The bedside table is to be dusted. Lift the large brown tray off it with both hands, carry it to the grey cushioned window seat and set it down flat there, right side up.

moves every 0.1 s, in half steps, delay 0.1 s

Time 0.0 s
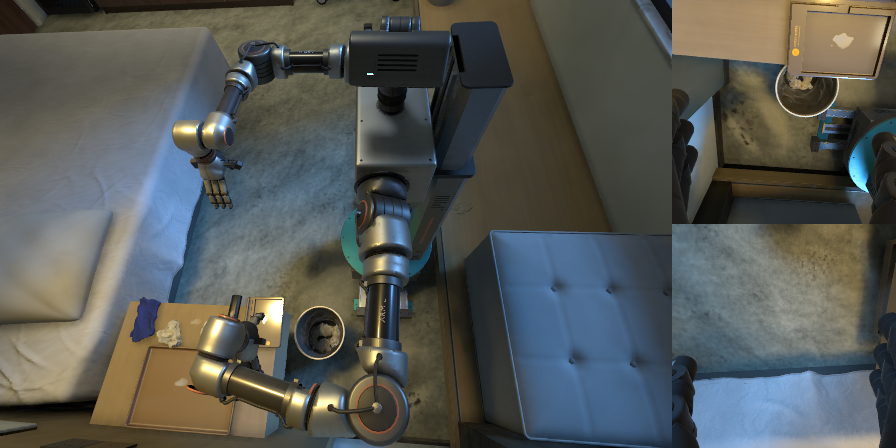C564 R399705387500600500495500400126t500425645i523574647m500574647r477574647e431656466 L432718266500600500505500600126t500576645i523426647m500426647r477426647e508651235

hold
Li500498499r500498499
Li500490495r500490495
Li500486493r500486493
Li500480489r500480489
Li500485491r500485491
Li500487491r500487491
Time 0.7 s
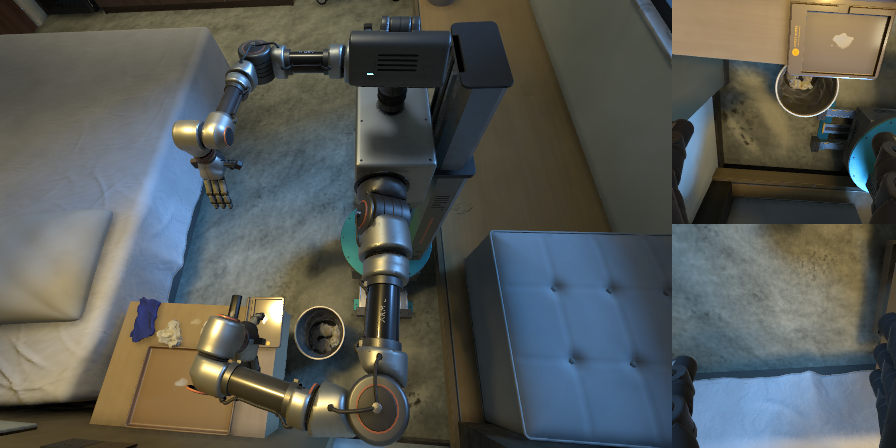C564 R399705387500600500495500400126t500425645i523574647m500574647r477574647e431656466 L432718266500600500505500600126t500576645i523406636m500426647r477406636e508651235

Li500491493r500491493
hold
hold
Ri500503499r500503499
Ri500511495r500511495
Ri500517491r500517491
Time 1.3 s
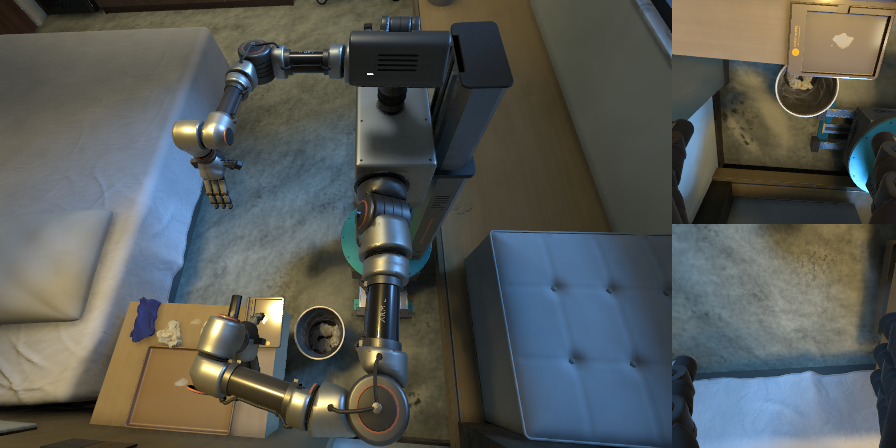C564 R399705387500600500495500400126t500425645i523577645m500574647r477577645e431656466 L432718266500600500505500600126t500576645i523399630m500426647r477398630e508651235

Ri500519489r500519489
Ri500516489r500516489
Ri500512491r500512491
Ri500508493r500508493
Ri500505496r500505496
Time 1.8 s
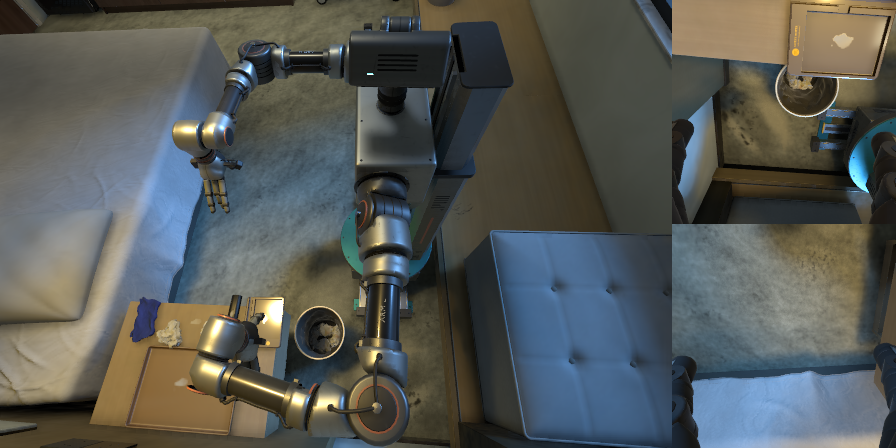C564 R399705387500600500495500400126t500424645i523600631m500574647r477600631e431656466 L432718266500600500505500600126t500576645i523399630m500426647r477399630e508651235

Rt500501500 Lm500501500
R496500509498506500500t500506500m500494500 L496500511500500502500t500494500m500506500
R490502521494514499500t500512500m500489500 L490500527501500504500t500488500m500512500
R477506544487528499500t500511500m500489500 L476500557500500508500t500489500m500512500
R463508574482544500500t500510499m500490499 L461498593499498513500t500490499m500511499
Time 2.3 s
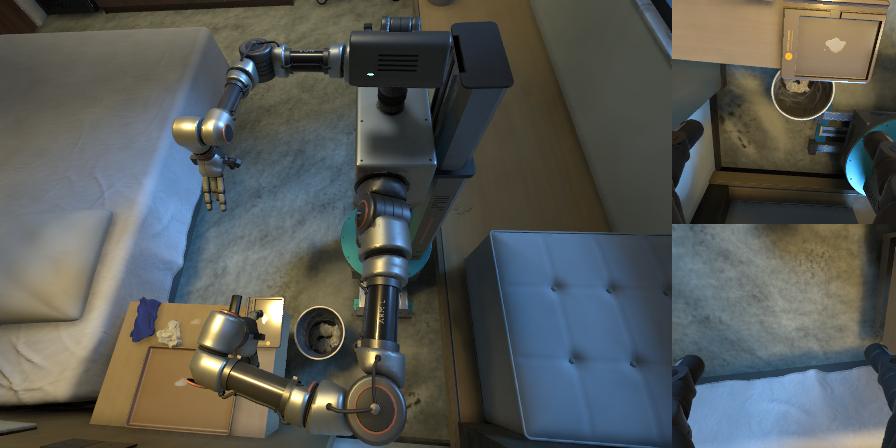C564 R397705390500600497487497401115t500433646i523603629m500565647r477603629e431657469 L430718270498600500505500600114t500567646i523399630m500435647r477399630e507653235

R457510590478556501500t500507499m500489499 L452498613499498515500t500493500m500511500
R455510592477558499500t500506500m500489500 L451498618499498515500t500494500m500512500
R455510592477558499500t500506500m500488500 L451500618499498515500t500494500m500512500
R455508590477558499500t500507500m500487500e538522588 L451500618500498516500t500493499m500512500e402562555
R457508590476556501500t500508500m500488500e541520583 L453498617500498516500t500492499m500512500e404536556
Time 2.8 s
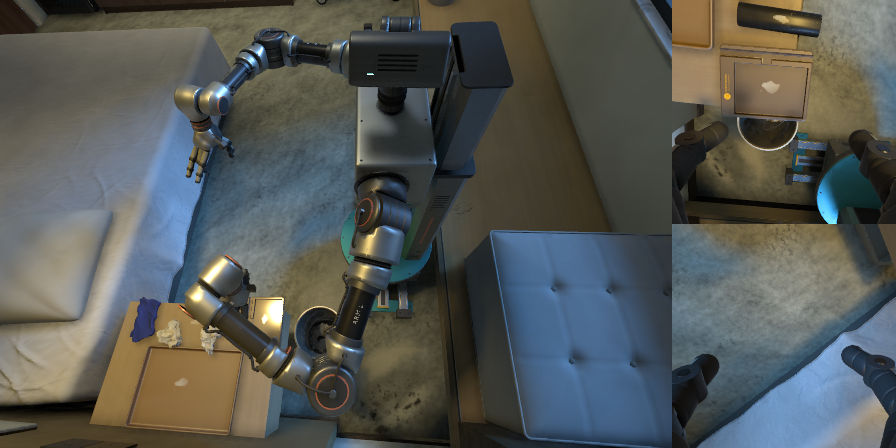C564 R384708416492597476435476428085t500444645i523603629m500546647r477603629e440665498 L415718304482598500503501600083t500556645i523399630m500455647r477399630e480686247

R457510592476556501500t500509500m500488500e544522576 L454498615500498516500t500492499m500512500e406518558
R457510592478558501500t500509500m500488500 L452500615502498516500t500491500m500512500e409502559
R457510590478558501500t500509500m500495500 L452500615502500516500t500491500m500505500e413504569
R458510587478558501500t500509500m500495500 L452500615502500516500t500490500m500505500e417506576
R458508587478558501500t500509500m500497500 L452500615502498516500t500490500e419496580
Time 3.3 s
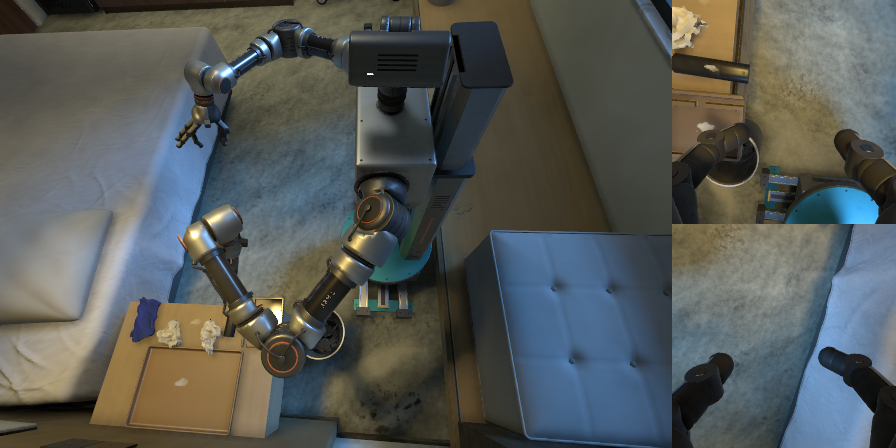C564 R372710441474590464408465480060t500455645i523603629m500533647r477603629e452671516 L402718337468595499501501600059t500544645i523399630m500468647r477399630e454689266

R459510589476556501500t500510500m500497500 L452498615500498516500t500489500
R457510590476556501500t500504500m500499500 L454498615500498516500t500497500i500499499m500506499r500499499
R456508588478558501500t500508499i500497502m500486497r500497502 L453500617502498516500t500488498i500501501m500521494r500501501e438486590
R458510585478558501500t500502500i500499500m500499500r500499500 L452500615502498518500t500496500i500499499m500499500r500499499e445480592
R458510587478558501500t500505500i500501499r500501499 L452500613500500518500t500498500m500497501e454490596
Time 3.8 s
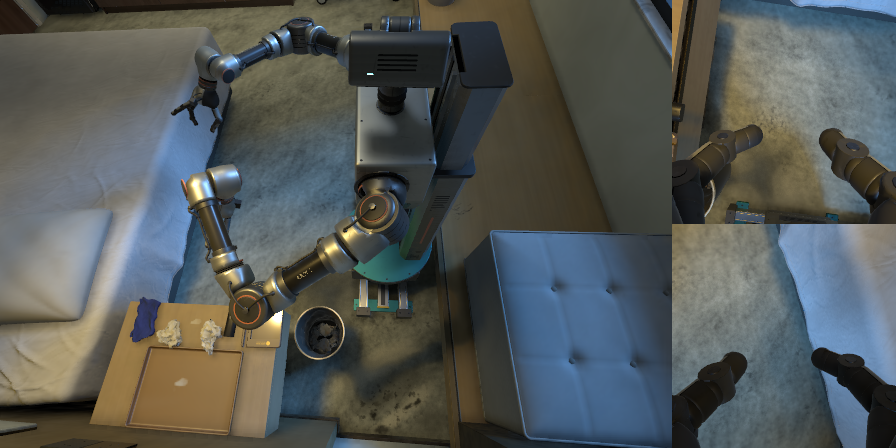C564 R359713466454581465414467539041t500465645i523601630m500524645r477601630e462676526 L389717369454589498498501600033t500532644i523399631m500481644r477399631e435686292

R458510587478558501500 L452500615502500516500t500499501i500498498m500489503r500498498e456474598
R456510586476558501500i500501500r500501500 L452500615502498516500e463472601
R456508586476558501500 L452500615502498516500t500499500
R458510585478558501500 L452502615502498516500i500497497r500497497e481482607
R456510586478558501500 L452500615502498516500e486468610
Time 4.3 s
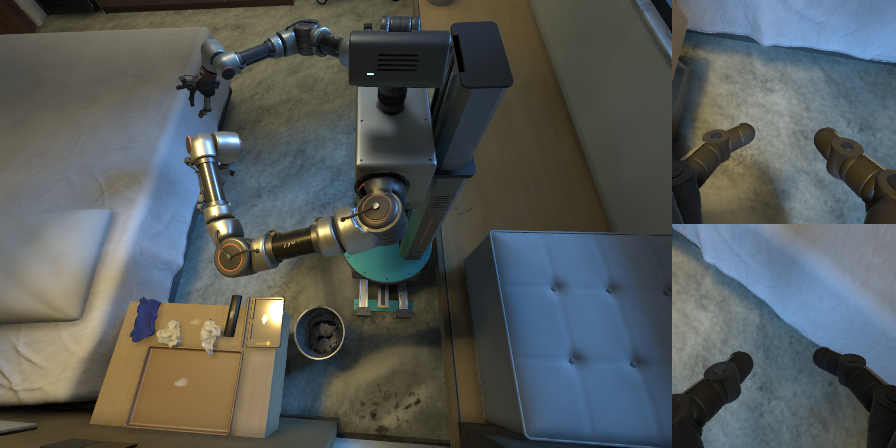C564 R347715491437575478449482584044t500468645i523603629m500529647r477603629e466680528 L375717401441581497496501600043t500532645i523400631m500471647r477400631e426680322

R456510586478558501500 L452500615502500518500e494472612
R455508584478558501500 L452502613500500518500e502464618
R464506568484548500500 L459502593501500514500e507464597
R475506545490532500500 L473500561502500508500e509470566
R486500522494518501500 L486500530501500504500e505478534
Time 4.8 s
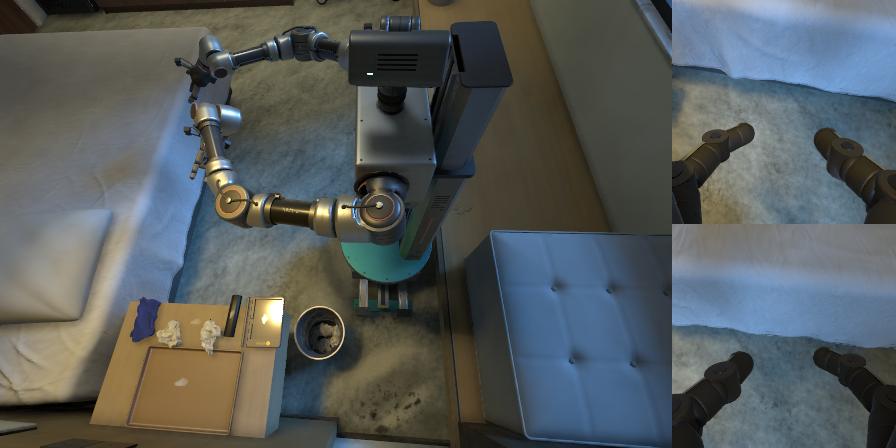C564 R337717511431572495492500600044t500468645i523602629m500529647r477602629e462683523 L364717429431573496495501600043t500531645i523399631m500470647r477399631e427671350

hold
L500502500
L500502500502500500500
R500502500
hold
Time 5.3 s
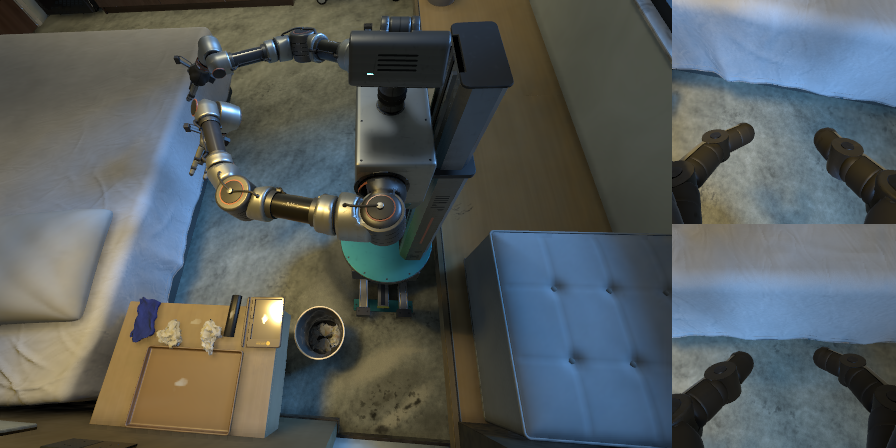C564 R336717512431572497495500600044t500468645i523602629m500529647r477602629e462683523 L364717430431572497495500600043t500531645i523399631m500470647r477399631e428669352

hold
B500500501
B500501506
B500503515
B500506525
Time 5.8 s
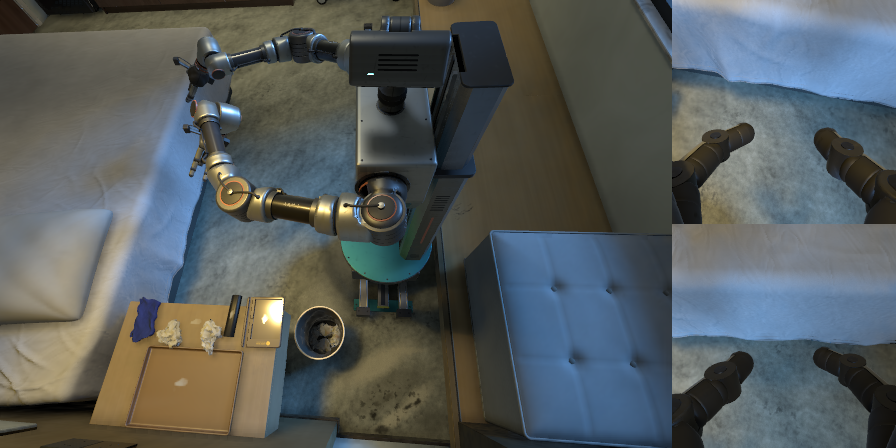C564 R334718508431572495493500600044t500468645i523602629m500529647r477602629e459683521 L363717426431572495493500600043t500531645i523399631m500470647r477399631e428670349

B500508535
R500498498 B501510543
B501512551
B501514559
B503516566
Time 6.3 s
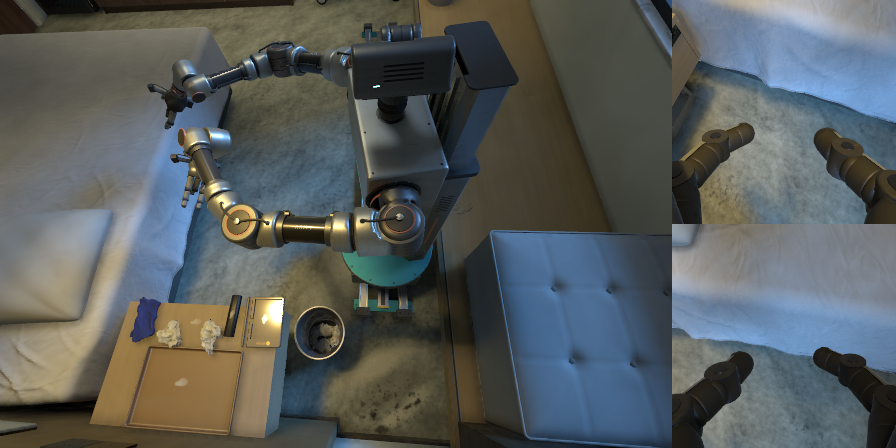C564 R316717464433572483476500597044t500468645i523602629m500529647r477602629e437683499 L359717388433572483476500597043t500531645i523399631m500470647r477399631e437670324

B504517570
B505517574
B506518577
B507518578
B508518578
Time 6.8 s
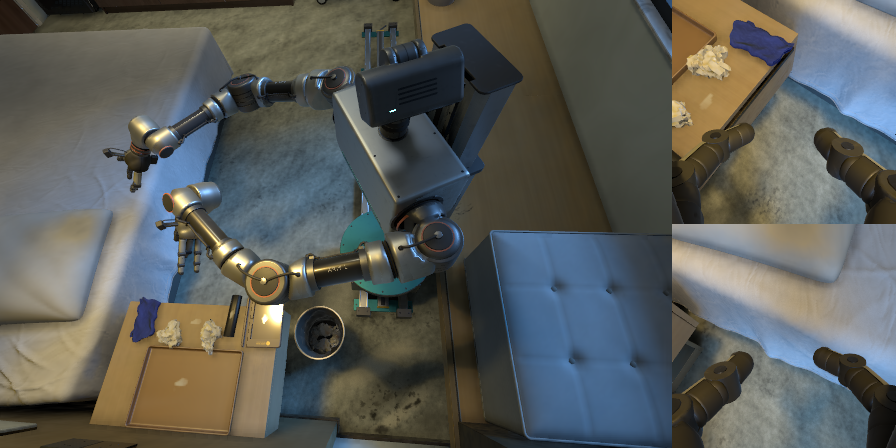C564 R302717387440572464449500586044t500468645i523602629m500529647r477602629e408683455 L365717327440572465449500586043t500531645i523399631m500470647r477399631e458670288

B509517578
B510515575
B510514571
B510512566
B509510561
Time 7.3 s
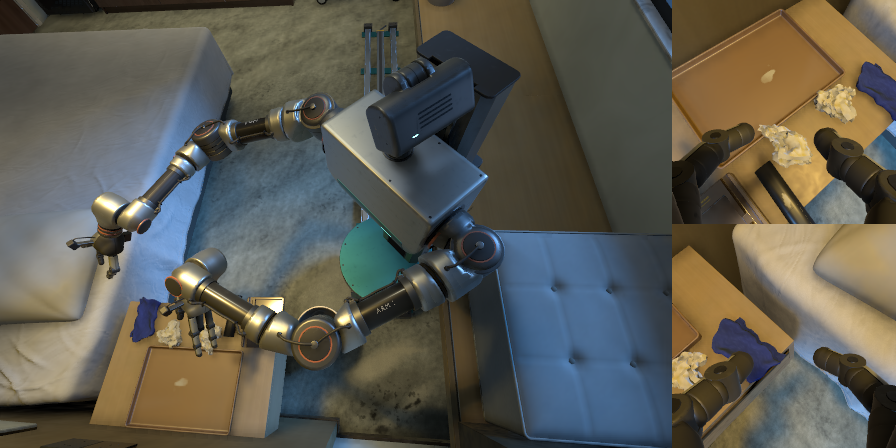C564 R307717317452572451429500570044t500468645i523602629m500529647r477602629e392683415 L382717275451572451429500570043t500531645i523399631m500470647r477399631e480670264

B508509554
B508507545
B505503536
B501501527
B499500518
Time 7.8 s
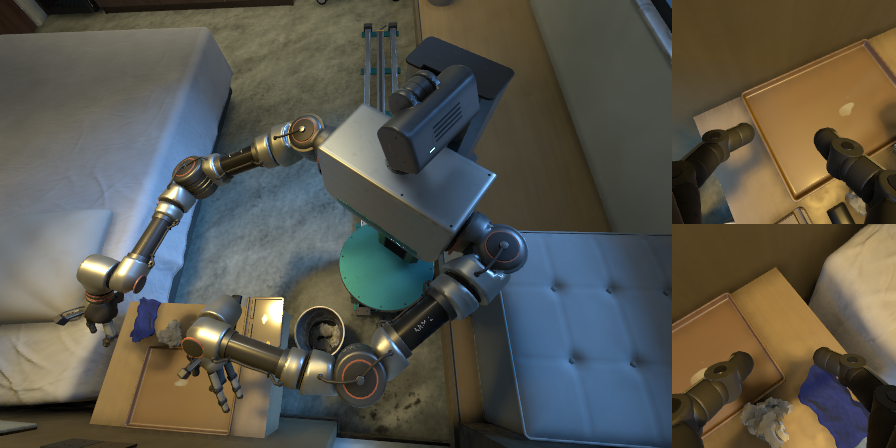C564 R319718270462572442417500556044t500468645i523602629m500529647r477602629e385683377 L402717243461572443417500556043t500531645i523399631m500470647r477399631e503670248

B499500508
hold
hold
hold
hold
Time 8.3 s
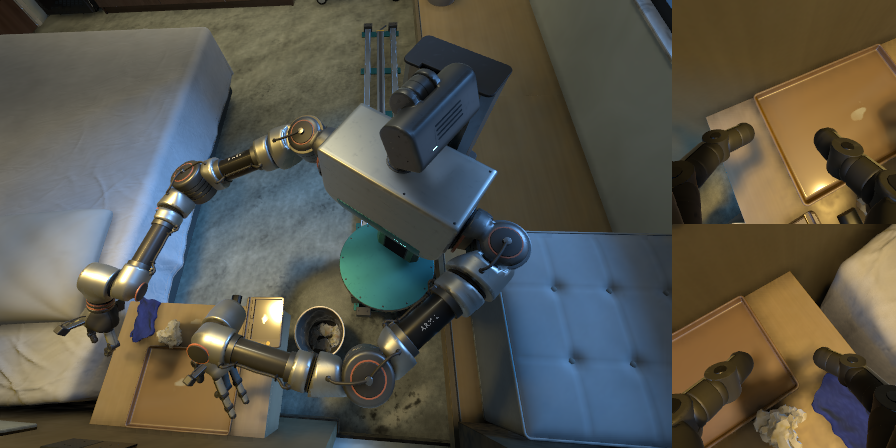C564 R321717267462572442416500554044t500468645i523602629m500529647r477602629e385683376 L404717241462572442416500554043t500531645i523399631m500470647r477399631e504670248

hold
R500506500 L500506500
R500518500e500516500 L500516500e500516500
R500530500e500532500 L500530500e500532500
R500540500e500540500 L500542500e500540500
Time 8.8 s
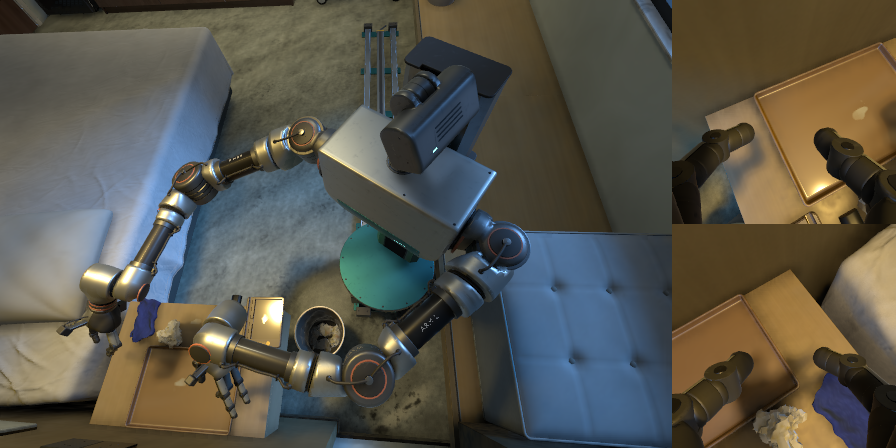C564 R321721267462572442416500554044t500468645i523602629m500529647r477602629e385687376 L404721241462572442416500554043t500531645i523399631m500470647r477399631e504673248

R500546500e500542500 L500548500e500542500
R500546500e500544500 L500546500e500544500
R500544500e500544500 L500544500e500544500
R500542500e500542500 L500542500e500542500
R500540500e500540500 L500540500e500540500
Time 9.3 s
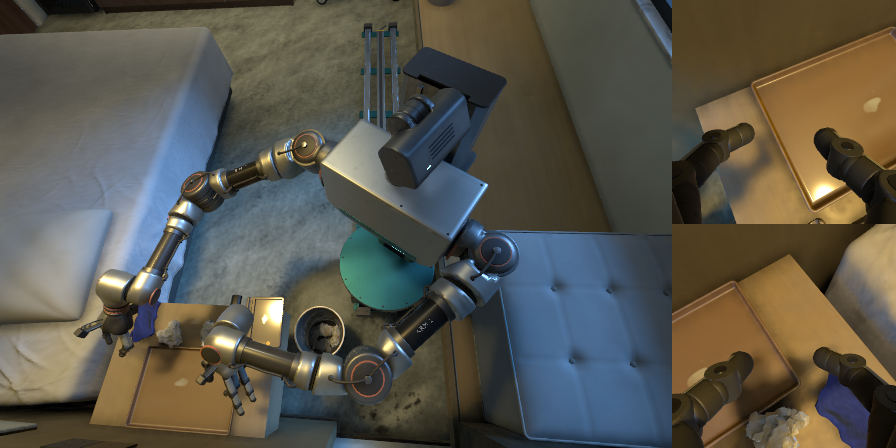C564 R321733267462572442416500554044t500468645i523602629m500529647r477602629e385696376 L404733241462572442416500554043t500531645i523399631m500470647r477399631e504683248

R500538500e500540498 L500538500e500540500
R500542500e500540498 L500542500e500542500
R500542500e500540500 L500542500e500540500
R500538500e500540500 L500540500e500538500
R500536500e500538500 L500536500e500538500
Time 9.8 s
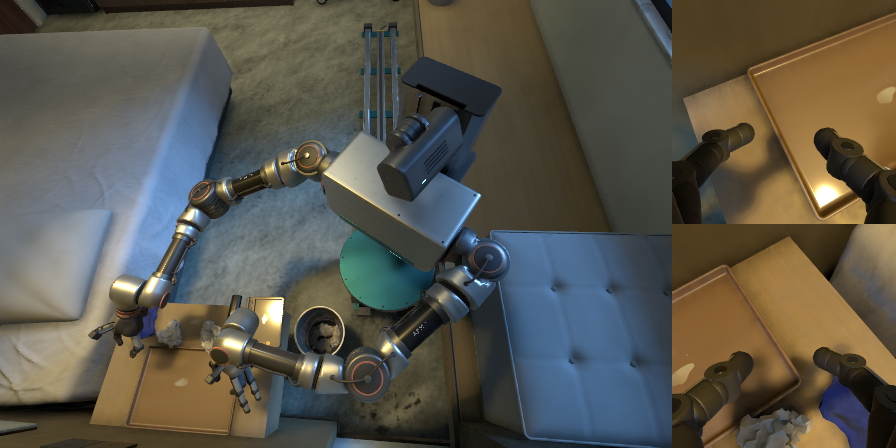C564 R321744267462572442416500554044t500468645i523602629m500529647r477602629e385708376 L404744241462572442416500554043t500531645i523399631m500470647r477399631e505694248

R500536500e500536500 L500536500e500538500
R500534500e500536500 L500534500e500536500
R500526500e498532500 L500526500e500532500
R500514500e498520500 L500512500e500518498
hold
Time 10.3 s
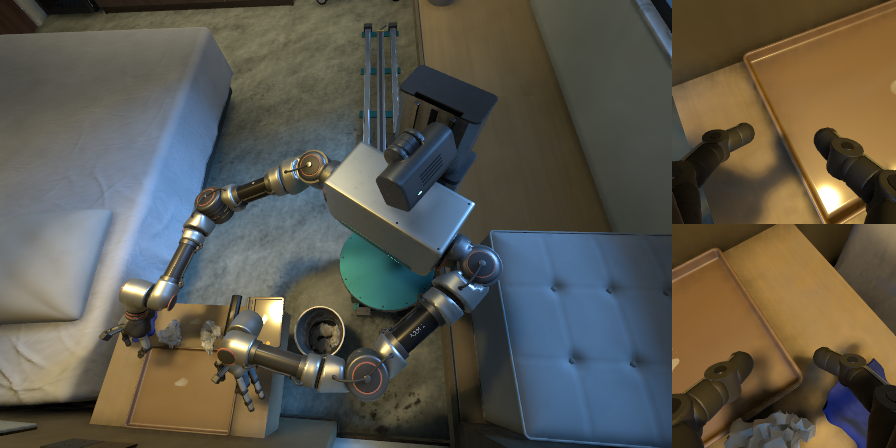C564 R321753267462572442416500554044t500468645i523602629m500529647r477602629e385719376 L404753241462572442416500554043t500531645i523399631m500470647r477399631e504705248

hold
hold
hold
R496510484t500502500m500499500 L497510486t500499500i500498498m500502500r500498498
R493520467t500506500m500495500 L493520469t500495500m500506500
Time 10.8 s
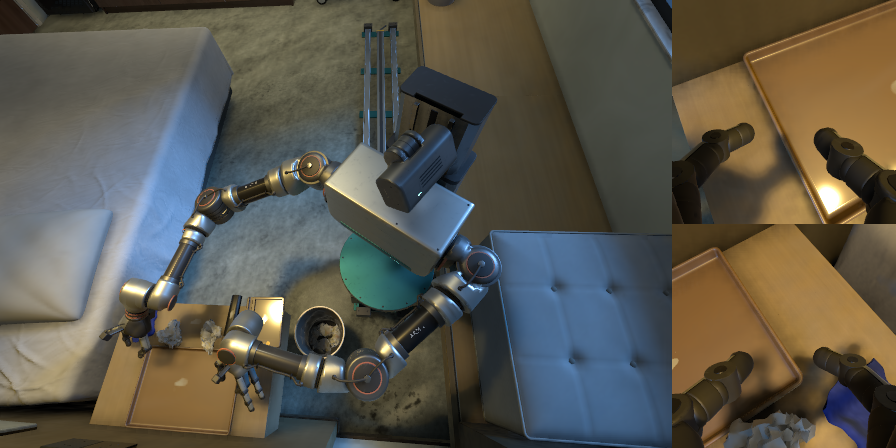C564 R320753266462572442416500554043t500468645i523602629m500529647r477602629e385719374 L403753240462572442416500554043t500531645i523400631m500471647r477400631e505705248

R490538447 L489538449
R486552440t500505500m500495500 L486552440t500495500
R490556445t500508498i500499501m500490497r500499501 L488558447m500505499
R493556459t500502500i500500499m500499500r500500499 L492558463t500492498i500500499m500513496r500500499
R495550479 L496552480t500499500i500497497m500503499r500497497e492514512
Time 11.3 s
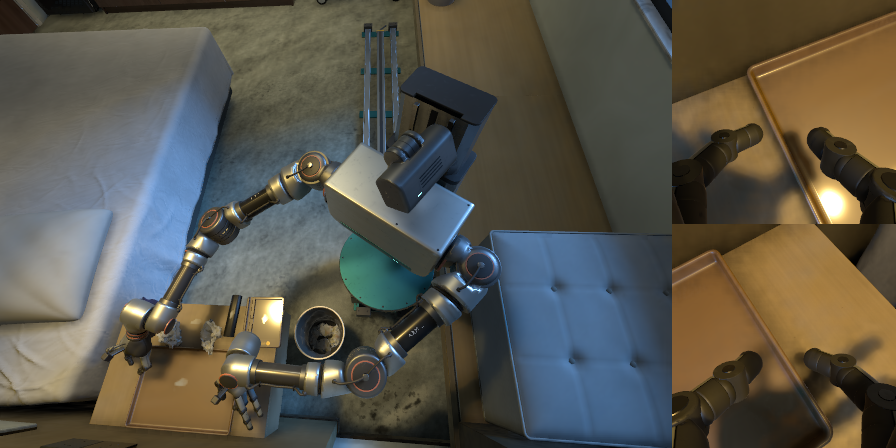C564 R318767252463572441416501554026t500476644i523602630m500520645r477602630e392722354 L400767227463572442416500554027t500525645i523401632m500480646r477401632e504711250

R499544494 L498544492m500496501r500497498e494508510
R500536500i500502498r500502498 L500534500t500502501i500496496m500493502r500498498
R500528500i500502498r500502498 L500526502r500496496
L500514500i500496496
R498510502 Li500496496
